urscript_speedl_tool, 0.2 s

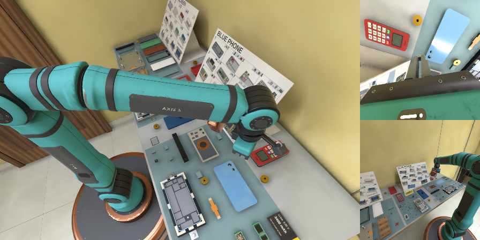R 129 559 282, 1 100 0, -58 0 -81, 8. Camera 646, -12 77 62, 99 15 0

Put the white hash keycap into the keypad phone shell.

speedl(in_tool([-0.291, 0.020, 0.002, -0.01, 0.02, 0.37]), a=5)
rq_move(243)
